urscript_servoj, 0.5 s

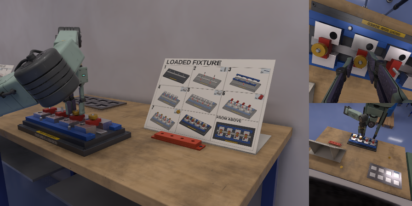R joints 82 103 -59 133 -59 102 -144, 515 -62 961, 0 0 -100, -37 93 0, 34. Torso joints 596. Base. Camera 82 -832 1164, 72 66 -22, 67 -74 -2
servoj([1.4325, 1.7901, -1.0362, 2.3167, -1.0338, 1.7888, -2.5103])
rq_move(184)
set_torso([0.596])
set_base([0.000, 0.000, 0.0000])

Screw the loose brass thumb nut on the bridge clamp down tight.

servoj([1.4001, 1.7344, -1.0197, 2.3198, -1.0574, 1.8406, -2.7658])
rq_move(255)
set_torso([0.597])
